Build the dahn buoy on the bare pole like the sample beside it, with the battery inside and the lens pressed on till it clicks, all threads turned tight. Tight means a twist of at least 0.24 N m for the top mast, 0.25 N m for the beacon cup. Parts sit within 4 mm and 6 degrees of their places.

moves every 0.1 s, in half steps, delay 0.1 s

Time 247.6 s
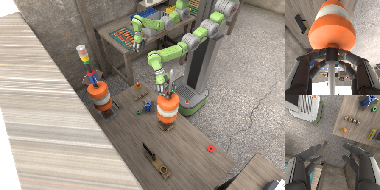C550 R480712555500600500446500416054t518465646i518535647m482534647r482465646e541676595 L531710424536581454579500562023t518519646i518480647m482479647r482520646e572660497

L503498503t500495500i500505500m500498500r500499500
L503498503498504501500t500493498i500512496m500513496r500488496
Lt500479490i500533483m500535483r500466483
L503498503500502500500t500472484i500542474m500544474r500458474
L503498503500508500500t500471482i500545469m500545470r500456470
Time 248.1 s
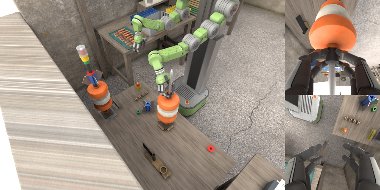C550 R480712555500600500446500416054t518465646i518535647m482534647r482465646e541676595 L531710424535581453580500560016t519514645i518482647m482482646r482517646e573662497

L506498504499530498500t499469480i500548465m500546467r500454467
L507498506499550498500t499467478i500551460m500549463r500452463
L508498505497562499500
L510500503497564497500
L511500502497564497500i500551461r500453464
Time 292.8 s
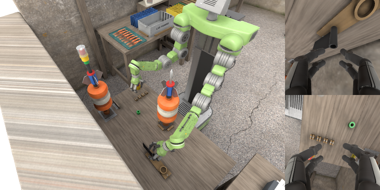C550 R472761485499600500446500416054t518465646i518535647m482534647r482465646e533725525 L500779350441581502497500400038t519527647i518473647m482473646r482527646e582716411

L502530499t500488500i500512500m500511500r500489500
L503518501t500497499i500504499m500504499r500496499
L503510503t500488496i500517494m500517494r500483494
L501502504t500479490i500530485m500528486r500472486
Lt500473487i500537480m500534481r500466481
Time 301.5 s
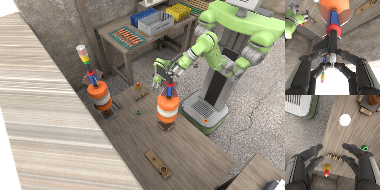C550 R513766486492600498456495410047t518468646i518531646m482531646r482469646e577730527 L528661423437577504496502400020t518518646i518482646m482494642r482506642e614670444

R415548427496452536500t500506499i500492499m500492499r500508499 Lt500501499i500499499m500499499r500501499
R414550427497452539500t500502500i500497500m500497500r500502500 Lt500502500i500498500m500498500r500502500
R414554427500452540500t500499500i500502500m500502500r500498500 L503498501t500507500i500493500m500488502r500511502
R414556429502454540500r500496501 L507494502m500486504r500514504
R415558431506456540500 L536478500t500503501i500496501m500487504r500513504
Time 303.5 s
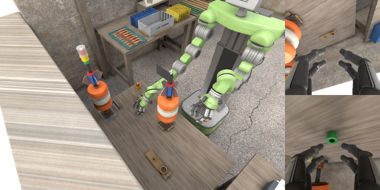C550 R469795451445581481532500405045t518469646i518531646m482530646r482469647e563729511 L565701368458583463532475409035t518526647i518475647m482475646r482525646e631701432

L503498503
L501498504
hold
hold
R503498501
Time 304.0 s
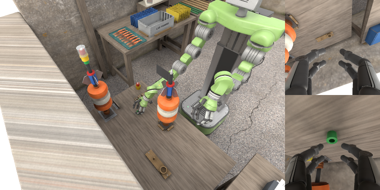C550 R469795451445581481532500405045t518469646i518531646m482530646r482469647e563729511 L565702368460583461533473409035t518526647i518475647m482475646r482525646e631702433

R504498500 L499498503
hold
hold
hold
R501514502498500501500t500505500i500495500m500495500r500506500
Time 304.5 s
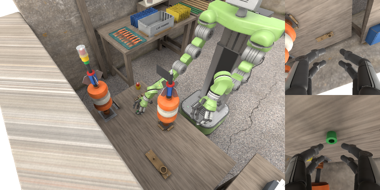C550 R470795451445581481532500405045t518469646i518531646m482530646r482469647e563729511 L565702368460583461533473409035t518526647i518475647m482475646r482525646e631702433

R501528504t500510500i500490500m500489500r500511500
R504526505t500503500i500498500m500499500r500502500
R503518503t500505499i500492498m500492498r500508498
Rt500501500i500499500m500498500r500502500
Rt500504501i500497501m500496501r500504501
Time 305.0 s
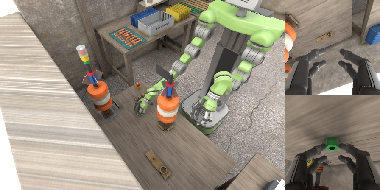C550 R470801451445581481532500405030t518477646i518523645m482522646r482478646e562729511 L565702368460583461533473409035t518526647i518475647m482475646r482525646e631702433

Rt500503501i500498501m500498501r500502501
R503498501t500501500i500499500m500500501r500501500
Rt500506498i500490497m500491497r500510497
Rt500513495i500481493m500482493r500518493
R501494504t500517493i500476490m500477490r500523490
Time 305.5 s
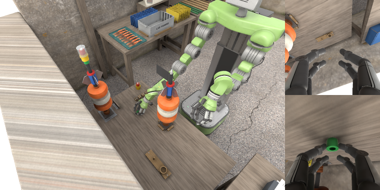C550 R470801451444581481532500405025t518480646i518521646m482513644r482488644e562729511 L565702368460583461533473409035t518526647i518475647m482475646r482525646e631702433

R501468504500498500500t500516494i500478491m500485493r500515493
R499434503500496500500i500479492m500493497r500508497
R496400506500492500500t500513496i500482494m500496499r500504499 L503498501
R493376511500488500500t500511497i500485496m500498500r500502500
R492364512500486500500t500509498i500488497m500500501r500500501
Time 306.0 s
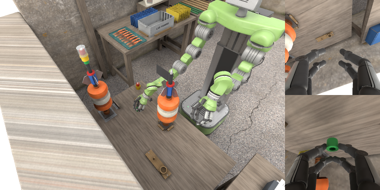C550 R469782452445581477538500407024t518480647i518521646m482507642r482494642e564730514 L565702368460583461533473409035t518526647i518475647m482475646r482525646e631702433

R491362510500484500500t500507498i500490498m500503502r500497502
R493362509500484500500t500505498i500492498m500505502r500495502
R495362508500482500500t500504498i500494498m500506501r500494501
R498360505502482499500i500495498m500505501r500495501
R501360504502482499500t500503499i500495499m500504501r500496501
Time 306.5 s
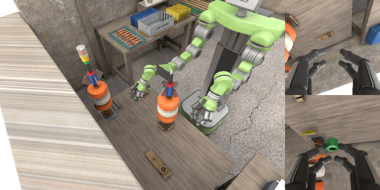C550 R467745454449581469552500414026t518480646i518521647m482513644r482488645e559720515 L565702368460583461533473409035t518526647i518475647m482475646r482525646e631702433

R506358500500482500500t500504499i500494499m500501501r500499501
R511360496500482500500t500508498i500488497m500495499r500505499
R518362491500482500500t500509497i500486495m500493497r500507497
R526364488500482500500i500488496m500495498r500505498
R532366482499482498500t500507498i500491497m500501500r500499500
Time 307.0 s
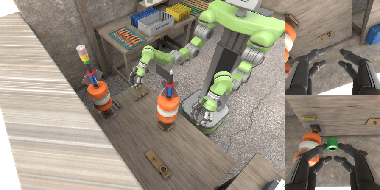C550 R470712452454580462564500423025t518480647i518521647m482509643r482492643e554705513 L565702368460583461533473409035t518526647i518475647m482475646r482525646e631702433

R540370477499482498500t500505499i500493498m500504502r500496502
R547374472502482499500t500504499i500494499m500505502r500495502
R554378467500482500500i500495499m500504502r500496502
R561380463500482500500t500504499i500496499m500503501r500497501
R565386461500482500500t500503499m500503501r500497501
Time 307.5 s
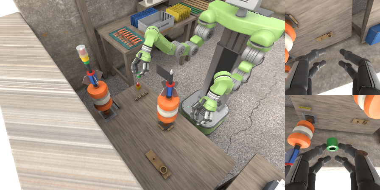C550 R482678444462581455576500435026t518479647i518521647m482514645r482487645e552681508 L565702368460583461533473409035t518526647i518475647m482475646r482525646e631702433

R572390459500484500500
R578396456500486500500i500496499
R585402454500486500500r500499500
R593414451498486501500m500501500
R604432453r500499500
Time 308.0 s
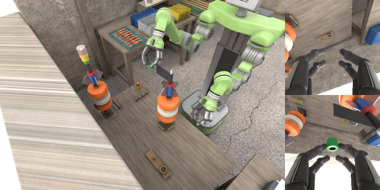C550 R505648430469581450585500448026t518479647i518522647m482516646r482485646e561653499 L565702368460583461533473409035t518526647i518475647m482475646r482525646e631702433

R612454457e561466473
R606482465
R587506476t500504499i500495499m500499500r500501500
R549510488i500494498m500498499r500502499
R515504499
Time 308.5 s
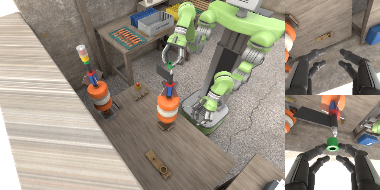C550 R529643421469580449586500448026t518479647i518522647m482516646r482485646e575652495 L565702368460583461533473409035t518526647i518475647m482475646r482525646e631702433

Rm500499500
Ri500495499
hold
hold
R502498506r500500501
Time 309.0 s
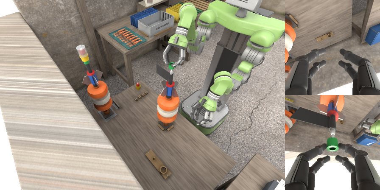C550 R529643421469580449586500448026t518479647i518522647m482515646r482486645e575652495 L565702368460583461533473409035t518526647i518475647m482475646r482525646e631702433

Rt500503499i500495499m500501500r500499501
Ri500496499
Rr500499500
Rm500501500
hold
R504504505t500502499r500499500
R506512504501500497500
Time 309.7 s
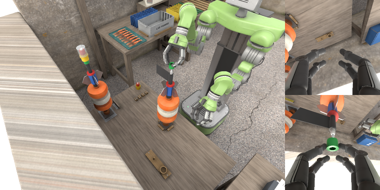C550 R529644421469580449586500448027t518479647i518522647m482516646r482485646e575652495 L565702368460583461533473409035t518526647i518475647m482475646r482525646e631702433

R506520504t500503499i500495499r500501500
R501524504t500506498i500491497m500495498r500505498
R501526504t500509497i500488496m500492497r500508497
R501524504m500493498
R501526504t500508498 L501498504
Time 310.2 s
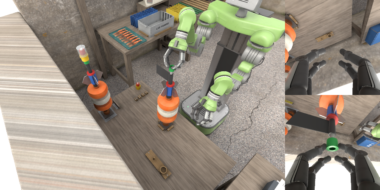C550 R530650421470581450586499448025t518480646i518521647m482510643r482491644e575658495 L565702368460583461533473409035t518526647i518475647m482475646r482525646e631702433

R501524504t500507498i500490497m500500501r500500501
R501518504t500505499i500492498m500503502r500497502
Rt500504499i500494499m500504502r500496502
R501500504i500495499m500504501r500496501
Rt500504499m500504501r500496501
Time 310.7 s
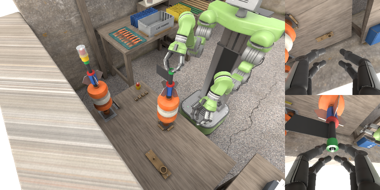C550 R530654421470581449586499448026t518479647i518521647m482512645r482489645e575662495 L565702368460583461533473409035t518526647i518475647m482475646r482525646e631702433

Rt500503499i500496498
R501500504t500502499i500498499m500501500r500499500
R501504504t500501500i500500501m500498500r500502500
Rt500499500i500501500m500499499r500501499
R501502504t500498500i500501500m500501500r500499500
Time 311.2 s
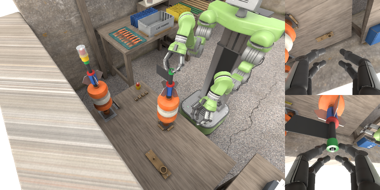C550 R530655421470581450586499448028t518479647i518523648m482514646r482487645e575663495 L565702368460583461533473409035t518526647i518475647m482475646r482525646e631702433

Rt500497500i500502500m500502500r500498500
Rt500497500i500503500m500503500r500497500
Rt500493500i500508500m500512501r500487501
R501496502t500488500i500512500m500518501r500482501
R509486518i500511500m500517501r500482501
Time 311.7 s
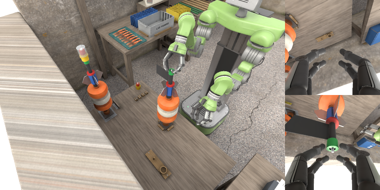C550 R530655421470581450586499448044t518470647i518530647m482524646r482476646e575663495 L565702368460583461533473409035t518526647i518475647m482475646r482525646e631702433

R525470546i500506499m500511500
R524464570m500506500r500494500
R502466580
R463480584
R422500582
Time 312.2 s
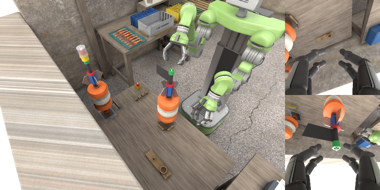C550 R532647436470581449586499448056t518464647i518536646m482536646r482465646e577660503 L565702368460583461533473409035t518526647i518475647m482475646r482525646e631702433

R399518578
R394528577
R402540576
R411554576e452540543
R428574571
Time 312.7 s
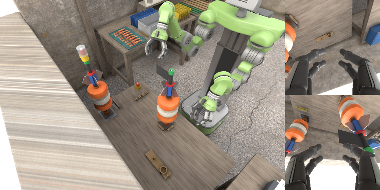C550 R503657458471581449586499449056t518464647i518536646m482536646r482464646e561666517 L565702368460583461533473409035t518526647i518475647m482475646r482525646e631702433

R450594565
R473610555
R497620539
R515622529
R527624522
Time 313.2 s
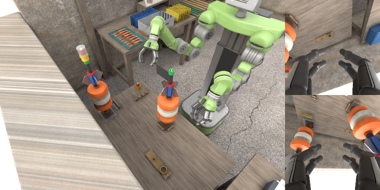C550 R497686471470581449586499448056t518464647i518536646m482536646r482464646e562693527 L565702368460583461533473409035t518526647i518475647m482475646r482525646e630702432

R537626514
R543626506503500497500
R543624501507504491500e557572515
R544624497513508484500
R546622492518510480500
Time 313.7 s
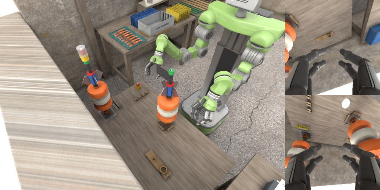C550 R506717473472583452584498446056t518464647i518536646m482536646r482464646e574714531 L565702368460583461533473409035t518526647i518475647m482475646r482525646e630702432

R546622487522514479500
R545622483522516479500
R542622482524516478500
R542620480524516478500
R539620479525516480500
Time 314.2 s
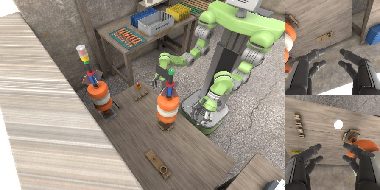C550 R520754469486596476574494433056t518464647i518536646m482536646r482464646e583726528 L565702368460583461533473409035t518526647i518475647m482475646r482525646e630702432

R537622480525516480500
R534622481524516483500
R528616483520514486500e495516474
R519604489516510490500
R509572495511508494500
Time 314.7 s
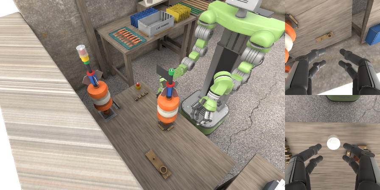C550 R528786465499600498564499423056t518464647i518536646m482536646r482464646e582731521 L565702368460583461533473409035t518526647i518475647m482475646r482525646e631702433

R504532499
hold
hold
hold
hold
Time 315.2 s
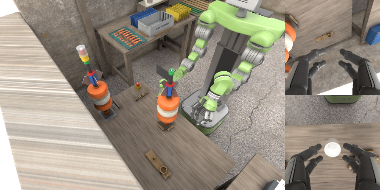C550 R528791464500600500563500422056t518464647i518536646m482536646r482464646e582732520 L565702368460583461533473409035t518526647i518475647m482475646r482525646e631702433

hold
R497498499
hold
hold
hold
R503530501t500506499i500495500m500495500r500505500
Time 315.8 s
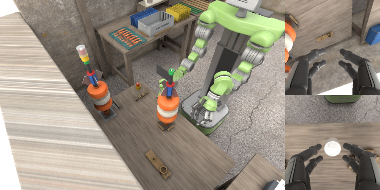C550 R528790464500600500563500422056t518464647i518536646m482536646r482464646e581732520 L565702368460583461533473409035t518526647i518475647m482475646r482525646e631702433

R504558500t500512499i500489500m500489500r500511500
R503558501t500512500i500488500m500488500r500512500
R500542500t500502500i500497500m500497500r500503500
R501524502t500508498i500488497m500488497r500512497
Rt500516494i500477492m500477492r500523492
